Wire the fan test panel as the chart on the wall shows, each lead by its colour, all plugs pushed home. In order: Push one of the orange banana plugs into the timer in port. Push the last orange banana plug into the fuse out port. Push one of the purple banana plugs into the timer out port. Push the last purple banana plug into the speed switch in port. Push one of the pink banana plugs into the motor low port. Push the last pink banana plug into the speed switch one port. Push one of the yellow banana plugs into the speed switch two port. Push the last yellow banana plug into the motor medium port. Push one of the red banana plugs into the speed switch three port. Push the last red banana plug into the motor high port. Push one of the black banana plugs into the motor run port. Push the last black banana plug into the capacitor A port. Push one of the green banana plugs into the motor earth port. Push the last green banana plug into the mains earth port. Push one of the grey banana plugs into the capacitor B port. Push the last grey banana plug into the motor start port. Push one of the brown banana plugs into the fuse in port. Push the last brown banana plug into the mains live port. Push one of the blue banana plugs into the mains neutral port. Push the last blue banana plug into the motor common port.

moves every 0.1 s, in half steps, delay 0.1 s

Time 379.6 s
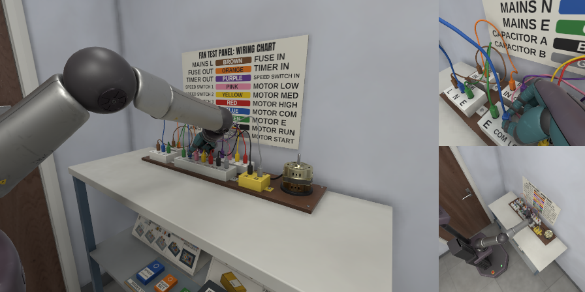C515 R474558447437575522529497596000t516536624i516557626m506545562r490543556l478542551e455498338

R494528496
R494526496
R494520496
hold
hold
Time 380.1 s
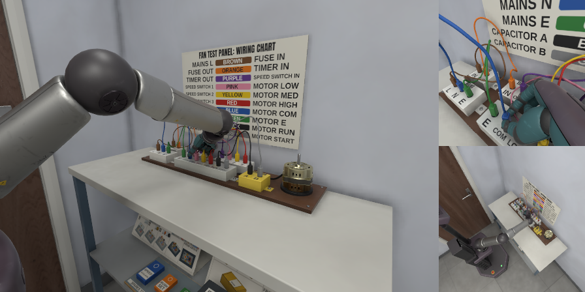C515 R474559447437575522529497596000t517536624i517557626m507545562r490543556l478542551e456499338

R496508498t502527488i505473487m500500502
R498498500t500514495i502486494r500498504l501498502
R500496500t499498499i500503499m500497508r500496506l500499504
R502490498t499492500i499509500m500498511r500498505l500498505
R507476493t499492500i499510500m499499511r500499504l500499505
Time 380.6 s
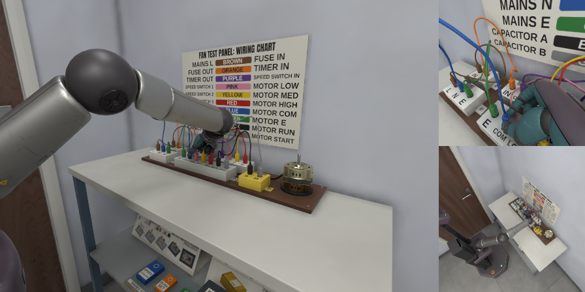C515 R474559448437575521529498596003t516533624i516558625m507543565r490540560l479540554e456498338

R509460487t499493500m499501509r500500504l500500502
R514440475500502500500t500498500i500502500m499502507r500500504l500500502
R513426461500504498500r500500503l500500502
R489444437497514494500m500500499
